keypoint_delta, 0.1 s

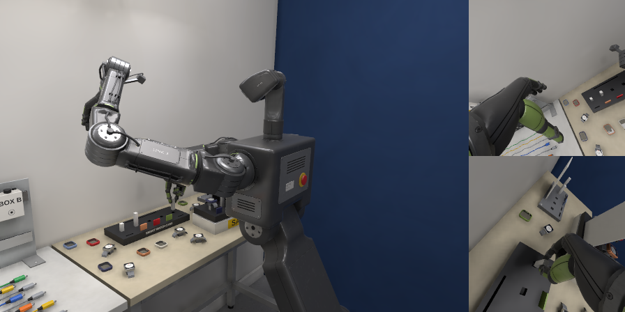R -258 568 1484, -8 99 -9, 68 12 72, 3, tips 16 34 124, 17 58 125, 7 45 63, -10 43 56, -22 41 51. L -423 195 1146, 0 100 0, 80 0 -60, 96, tips 15 12 123, 21 -106 124, 4 -106 125, -13 -107 122, -28 -104 102. Base. Camera 657, 1 23 97, 100 -3 0

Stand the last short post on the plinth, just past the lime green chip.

R500506500504501503498500497t502513496i502486495m500500500r500500500l500500500 L500500500 B500500500
